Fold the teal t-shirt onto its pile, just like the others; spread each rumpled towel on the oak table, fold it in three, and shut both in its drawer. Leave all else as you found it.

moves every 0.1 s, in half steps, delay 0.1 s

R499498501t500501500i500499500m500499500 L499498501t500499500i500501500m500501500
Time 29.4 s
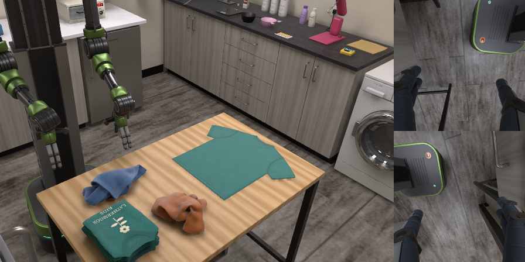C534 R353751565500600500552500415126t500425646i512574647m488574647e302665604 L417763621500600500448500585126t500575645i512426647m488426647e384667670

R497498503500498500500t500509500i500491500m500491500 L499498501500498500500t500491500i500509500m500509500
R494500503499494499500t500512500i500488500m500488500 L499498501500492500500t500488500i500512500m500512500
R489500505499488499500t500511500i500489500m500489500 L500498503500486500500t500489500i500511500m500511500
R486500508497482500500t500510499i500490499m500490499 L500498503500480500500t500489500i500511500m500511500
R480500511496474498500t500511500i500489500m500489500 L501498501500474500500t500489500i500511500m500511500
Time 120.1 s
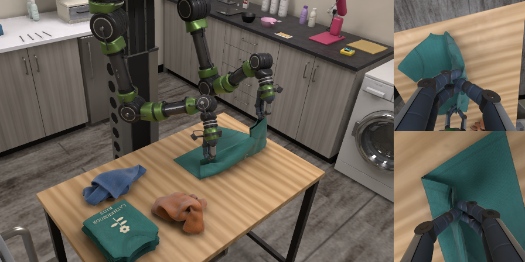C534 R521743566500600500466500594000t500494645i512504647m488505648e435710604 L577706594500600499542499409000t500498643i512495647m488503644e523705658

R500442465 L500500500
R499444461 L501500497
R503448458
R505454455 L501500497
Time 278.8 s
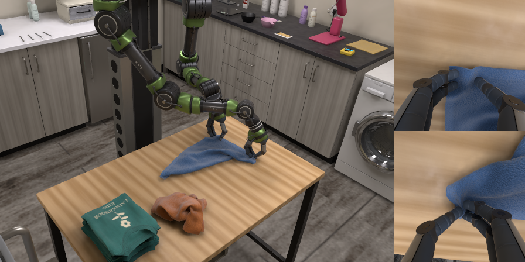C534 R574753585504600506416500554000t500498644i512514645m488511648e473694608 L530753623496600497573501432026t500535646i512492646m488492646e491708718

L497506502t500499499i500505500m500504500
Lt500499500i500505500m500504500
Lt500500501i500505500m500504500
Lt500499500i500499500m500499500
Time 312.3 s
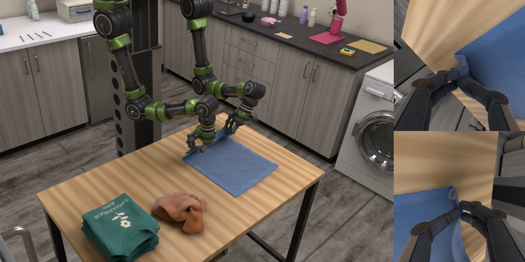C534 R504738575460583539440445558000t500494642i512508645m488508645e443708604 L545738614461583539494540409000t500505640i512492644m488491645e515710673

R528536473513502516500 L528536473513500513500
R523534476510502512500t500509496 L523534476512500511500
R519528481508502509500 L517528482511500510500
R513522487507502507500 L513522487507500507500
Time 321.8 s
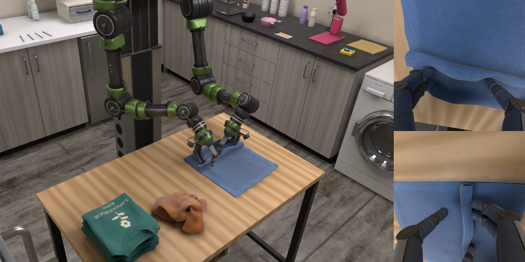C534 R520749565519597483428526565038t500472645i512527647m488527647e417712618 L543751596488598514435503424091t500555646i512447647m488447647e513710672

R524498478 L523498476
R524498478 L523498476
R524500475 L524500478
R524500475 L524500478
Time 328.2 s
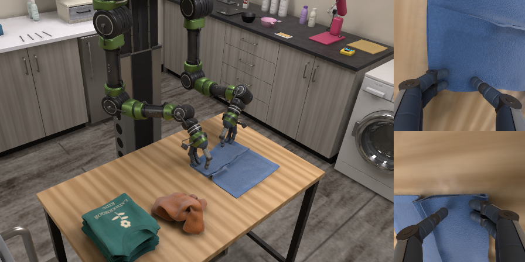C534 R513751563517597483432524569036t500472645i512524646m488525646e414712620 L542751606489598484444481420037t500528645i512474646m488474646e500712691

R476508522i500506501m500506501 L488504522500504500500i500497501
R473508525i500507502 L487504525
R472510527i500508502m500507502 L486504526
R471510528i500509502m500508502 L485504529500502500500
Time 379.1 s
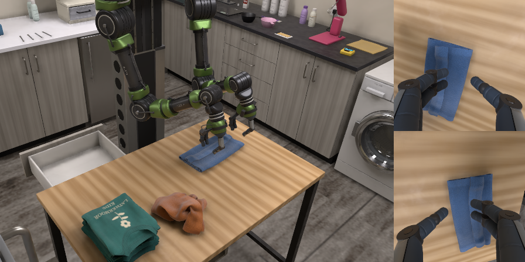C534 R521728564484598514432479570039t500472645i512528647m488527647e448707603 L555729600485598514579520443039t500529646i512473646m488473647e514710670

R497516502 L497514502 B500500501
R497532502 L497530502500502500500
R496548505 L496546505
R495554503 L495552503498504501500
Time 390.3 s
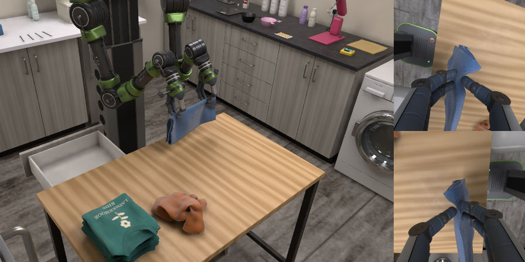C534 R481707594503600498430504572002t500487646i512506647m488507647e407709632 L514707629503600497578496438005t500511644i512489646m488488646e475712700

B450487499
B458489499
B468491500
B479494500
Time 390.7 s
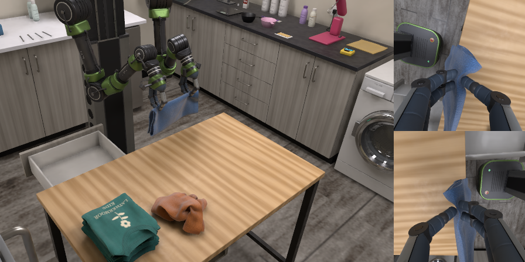C534 R461707607503600498430504572002t500487646i512506647m488507647e389709645 L495707642503600497578496437005t500511644i512489646m488488646e457711713

B491497500
B497496499
B497488499
B492478499
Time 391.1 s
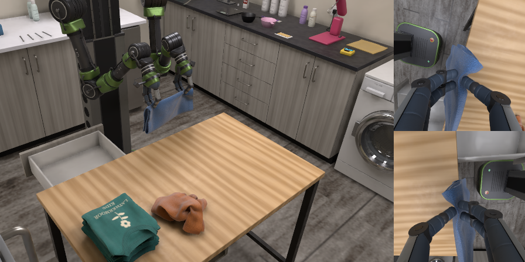C534 R456707610503600498431504572002t500487646i512506647m488507647e383709648 L490707645503600497578496437005t500511644i512489646m488488646e451711716

B488468499
B485460498
B482452497
B480446496
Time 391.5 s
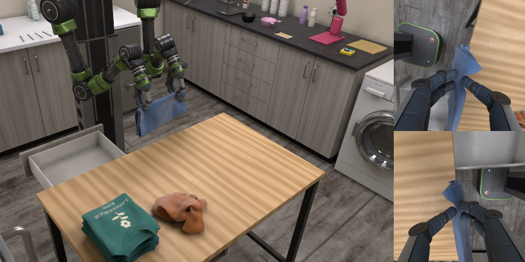C534 R444707605503600498431504572002t500487646i512506647m488507647e370710644 L478707640502600497577496437005t500511644i512489646m488488646e439712711

B479442497
B478439497
B477437496
B477436496
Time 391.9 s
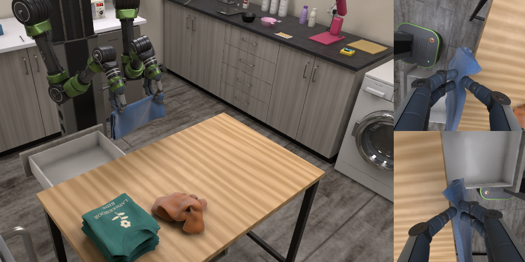C534 R418707595503600498432503573002t500487646i512506647m488507647e345709635 L452708630502600497577496436005t500511644i512489646m488488646e414711702

B477436496
B477439496
B479443497
B481448497
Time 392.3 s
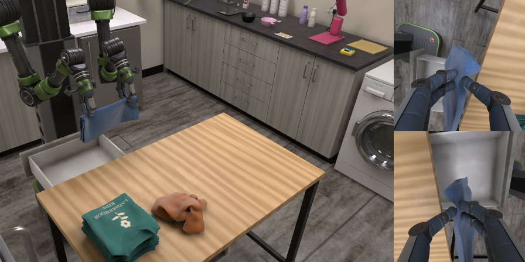C534 R388707585503600498432504574002t500487646i512506647m488507647e317709626 L423707620503600497576496435005t500511644i512489646m488488646e386712692

B484454497
B486462498
B490471499
B493480499
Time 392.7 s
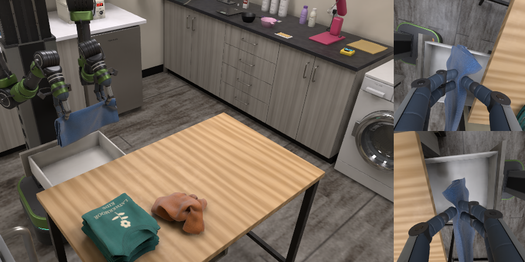C534 R367707578503600498433504574002t500487646i512506647m488507647e296709619 L402707612503600497576496435005t500511644i512489646m488488646e366711684

B496489499
hold
hold
hold
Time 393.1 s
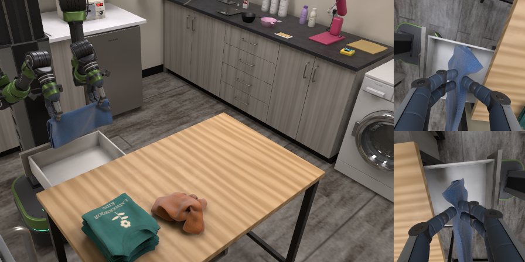C534 R361707576503600498433504574002t500487646i512506647m488507647e290709618 L396707610503600497575496435005t500511644i512489646m488488646e360711682

hold
hold
hold
hold
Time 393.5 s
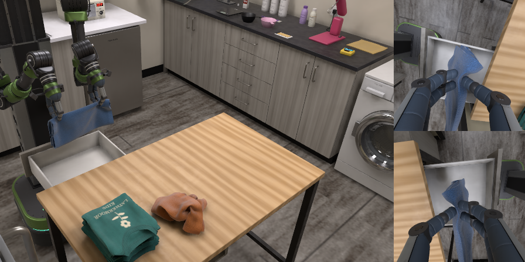C534 R362707576503600498433504574002t500487646i512506647m488507647e290709618 L397707610502600497575496435005t500511644i512489646m488488646e360712682

hold
hold
hold
hold
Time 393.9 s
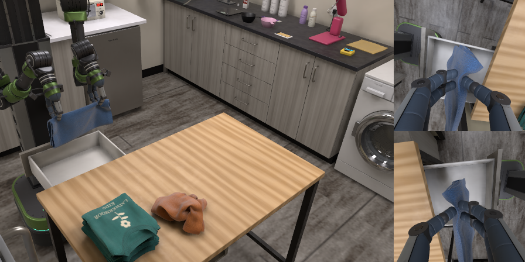C534 R361707576503600498433504574002t500487646i512506647m488507647e290709618 L396707610502600497575496434005t500511644i512489646m488488646e360712682

hold
hold
hold
hold
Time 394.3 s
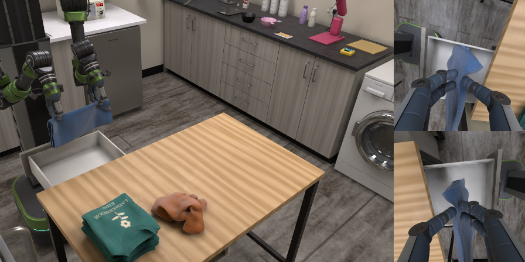C534 R361707576503600498433504574002t500487646i512506647m488507647e290709618 L396707610503600497575496435005t500511644i512489646m488488646e360711682

hold
hold
hold
hold
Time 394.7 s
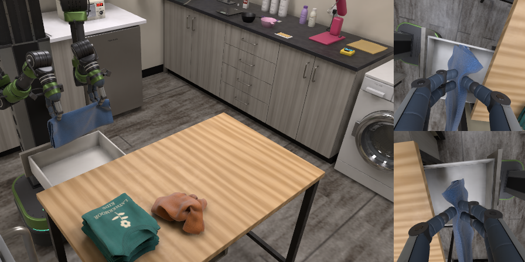C534 R362707576503600498433504574002t500487646i512506647m488507647e290709618 L397707610502600497575496435005t500511644i512489646m488488646e360711682

hold
hold
hold
hold
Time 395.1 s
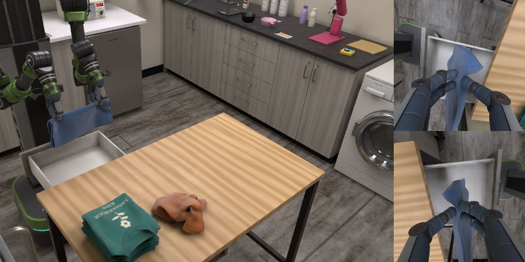C534 R362707576503600498433504574002t500487646i512506647m488507647e290709618 L396707610502600497575496435005t500511644i512489646m488488646e360711682

hold
R494504505 L494504505
R486510508 L488510507
R478520514501502502500 L481520512501502502500
R472528519502502503500 L474528515502502503500
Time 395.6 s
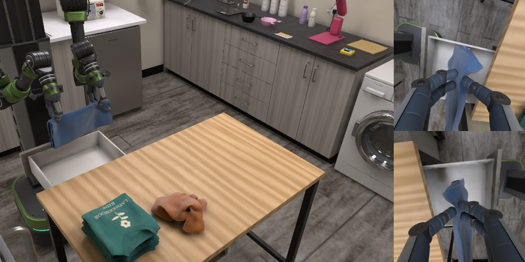C534 R361708577503600498433503574002t500487646i512506647m488507647e289710618 L396708611502600497575496434005t500511644i512489646m488488646e360712683

R465536524502502503500 L469534518504502502500
R461542524502502503500 L466540521505502504500
R459544526502504503500 L464542522
R459546526504504505500 L464546522504502505500
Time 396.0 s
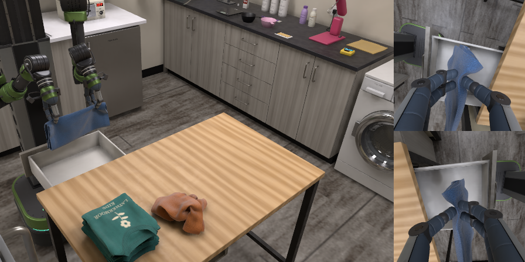C534 R355714580501600499434501575002t500487646i512506647m488507647e282711621 L391714613501600499575499434005t500511644i512489646m488488646e358712689

R460546527505504504500 L462546523
R460548527 L462548523504502505500
R460548527502502503500 L464548525
R460550527502502503500 L464548525504502502500
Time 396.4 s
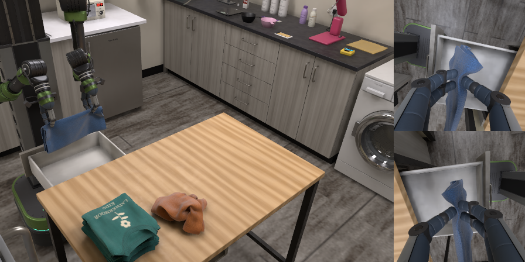C534 R349722584499600501436498576002t500487646i512506647m488507647e273712625 L385722617499600501574502433005t500511644i512489646m488488646e355712697

R460550527 L464550525
R462552526500502500500 L464552525500500500500
R464552525 L466554525
R466554525499500498500 L468554524497500500500
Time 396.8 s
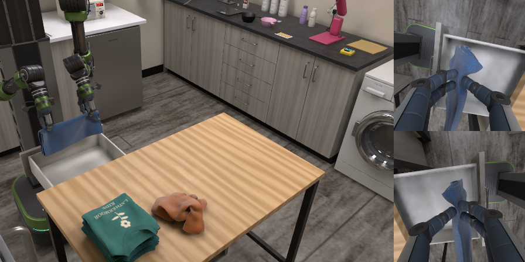C534 R343730588498600502436497577002t500487646i512506647m488507647e263712630 L380730620498600502574503433005t500511644i512489646m488488646e354712706

R468554524498500497500 L470554523
R471556522 L471556522496502498500
R474558519 L474558519
R479558516499500498500 L479558518
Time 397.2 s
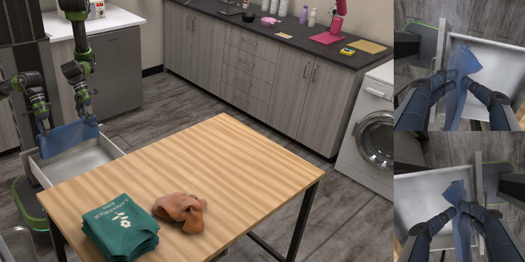C534 R339738591499600501436499577002t500487646i512506647m488507647e253711634 L375739624499600501574501433005t500511644i512489646m488488646e354710715

R484558512 L484558512
R489558508 L489558508500500500500
R495560504501500502500 L495560504501500502500
R500560500 L500558500502500503500
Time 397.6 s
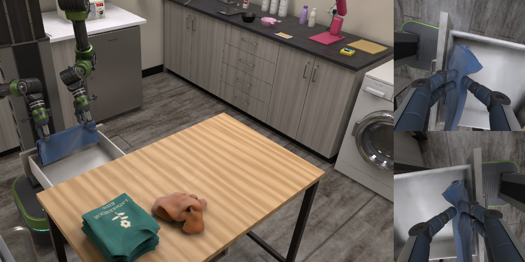C534 R336748593499600501436499577002t500487646i512506647m488507647e247710636 L373748626499600500574501432005t500511644i512489646m488488646e354709721

R507556492502500503500 L507556492502500503500
R512554486505500504500 L513554488505500504500
R517550480508500507500 L518550481506500505500
R521548474509500508500 L522548476509500508500
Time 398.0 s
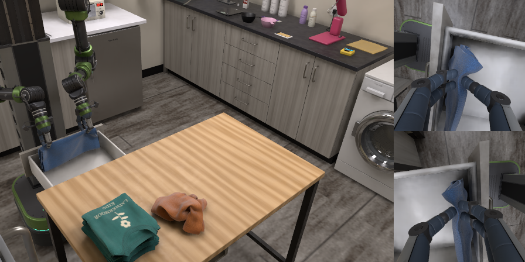C534 R337757592497600503436496577002t500487646i512506647m488507647e247710636 L374757624497600503574504432005t500511644i512489646m488488646e353709721

R527546470510500510500 L527546470510500510500
R529544466512500509500 L529544466512500509500
R532544463512500509500 L532544463512500509500
R534544462512500509500 L534544462513500510500
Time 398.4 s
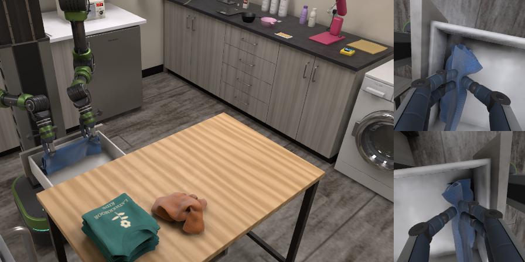C534 R341765587492599509436488576002t500487646i512506647m488507647e256711634 L378765620492599508573511433005t500510643i512489646m488488646e353711713

R536546461510500510500 L536546461511500512500
R536546461511500512500 L536546461511500512500
R536544461511500512500 L536544461510500510500
R536542461512502509500 L536542461512500509500
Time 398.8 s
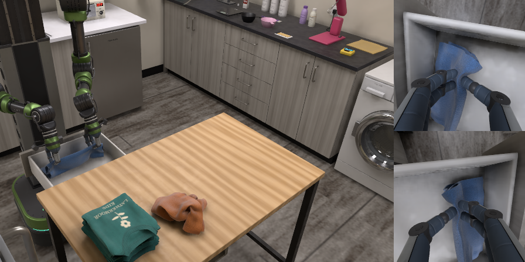C534 R347772581486598515437480575002t500487646i512506647m488508647e267712629 L383772614486598515572521434005t500510643i512489646m488488646e354712701

R536540461510500507500 L536540461510500507500
R533538460509500508500 L536538461509500508500
R532534463508500507500 L532532463508500507500
R531528464508500507500 L531528464508500507500
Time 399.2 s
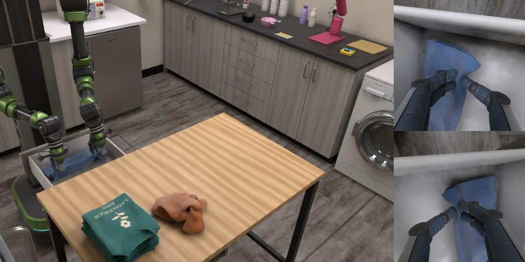C534 R352779575481596521439472574002t500487645i512506647m488508647e277712622 L389779607481596521571528435005t500510643i512489647m488487646e358712689

R529524468506500505500 L529524468506500505500
R524520472505500506500 L524520472506500505500
R519516478 L520514480
R515510484502500503500 L515510484502500503500
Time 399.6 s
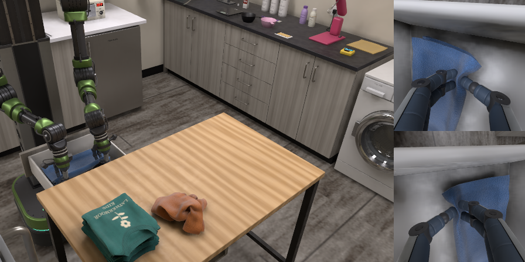C534 R357783570478594525440467573002t500487645i512506647m488508647e286710616 L393783602478594525570533437005t500510643i512488647m488487646e362711680

L508506491
hold
hold
hold
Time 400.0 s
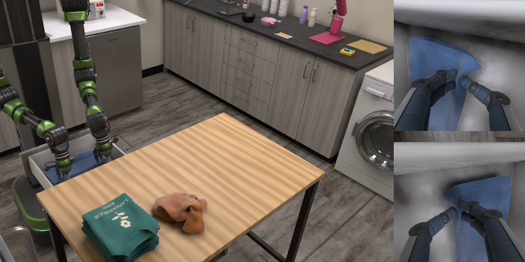C534 R359784568477594525440466572002t500487645i512506647m488508647e290709614 L395784601477594525570534437005t500510643i512488647m488487646e363710676

R500502500t500522489 L500500500t500485493
Rt500514493i500491495m500491495 Lt500492496i500509495m500509496
R502504499t500498498i500507499m500506498 L502502499t500506501i500496499m500496499
Rt500487500i500518500m500517499 Lt500516502i500487500m500488500
R500500497t500484501i500520500m500518500 L500500497t500518502i500486500m500487500
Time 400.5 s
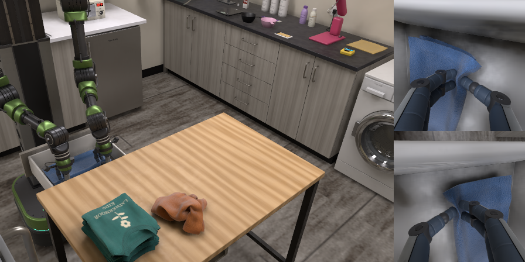C534 R359784568477594525440466572004t500487645i512508647m488509647e290709613 L395784600477594525570534437007t500511643i512487646m488486646e364710676

Rt500485501i500517500m500516501 L500498497t500516502i500487501m500488501
R500498497t500493500i500508500m500507500 L502498496t500507501i500494500m500494500
R503498498t500499500i500502500m500502500 L503498498t500501500m500498500
R503496498 L503496498t500498500m500501500
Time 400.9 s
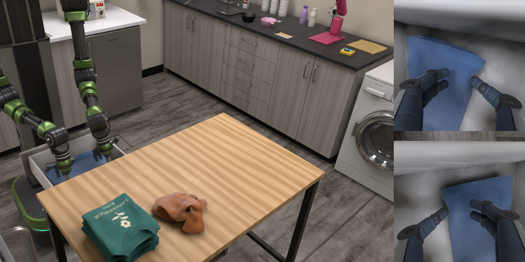C534 R359785567477594525440466572038t500471645i512527646m488527647e291709613 L396784600477594525570534437039t500529646i512473647m488473647e364710675

R503494498 Lm500501500
R502494499 L502494499
R500492500499500498500 L500492500499500498500
R500486500496500495500 L500484500496500495500
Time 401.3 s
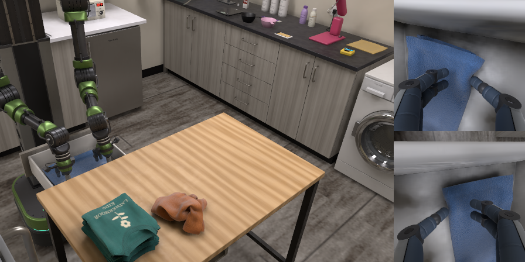C534 R360784567477594525440466572037t500473645i512527647m488526646e291708612 L396784599477594525570534437037t500527646i512473647m488474646e364710675

R498478501492500493500 L497478502494500492500
R497466502491500492500 L497466502491500492500
R495454504490500490500 L498456504490500490500
R496446505490500490500 L498446504490500490500
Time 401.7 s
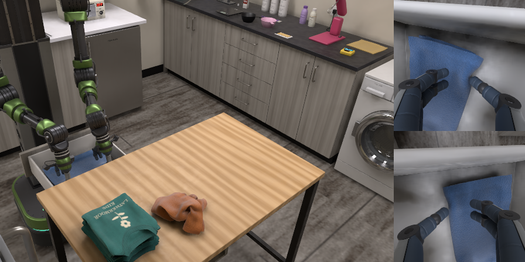C534 R360781567480595523439470573037t500473645i512527647m488526646e289709614 L396781599480595523571530436037t500527646i512473647m488474646e363711677

R496442505490500490500 L496440505490500490500
R498438504490500490500 L495438504491500492500
R495438504491502492500 L496438505491500492500
R495438504492502493500 L495438504492500493500
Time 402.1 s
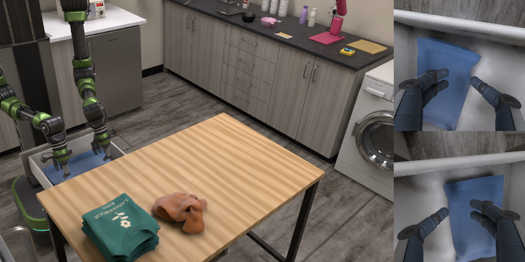C534 R359773567485597517438477575037t500473645i512527647m488526646e284711618 L396773600485597517572523435037t500527646i512473647m488474646e361711682

R496438505492500493500 L496438505492500493500
R496436505494500495500 L496436505494500495500
R496434505494500495500 L496434505494500495500
R494432505494500495500 L496434505494500495500
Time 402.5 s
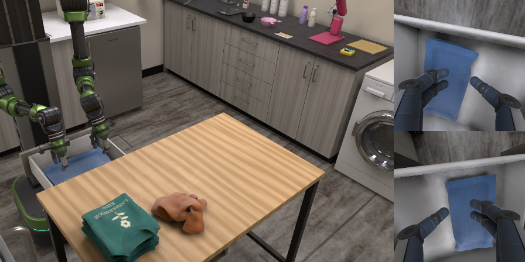C534 R359763567489599513437483576037t500473645i512527647m488526646e281711620 L396763600489599513573517434037t500527646i512473647m488474646e359712685

R494430505494500495500 L494432505492500493500
R494428505494500495500 L495428506492500493500
R495426506494500495500 L495426506494500495500
R495424506492500493500 L495424506494500495500
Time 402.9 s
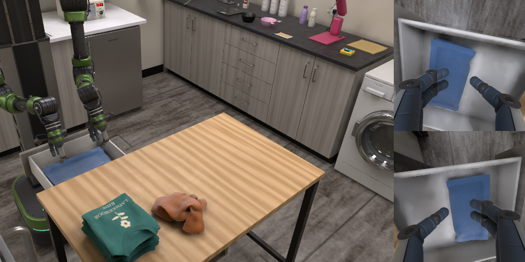C534 R359752568492599509437488577037t500473645i512527647m488526646e280712621 L395752600492599509573512433037t500527646i512473647m488474646e359712687

R495422506492500493500 L495422506494500495500
R493420508494500495500 L494420505494500495500
R493420508494500495500 L493418508495500494500
R493420508494500495500 L493418508495500494500
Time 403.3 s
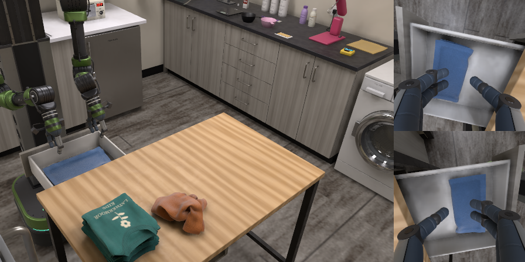C534 R358740569496600505437493577037t500473645i512527647m488526646e279712621 L395740601495600505574507433037t500527646i512473647m488474646e358712687

R495422506494500495500 L493420508495500494500
R495426506495500496500 L495428506494500495500
R495434506495500496500 L495436506
R496446505 L496448505496500498500
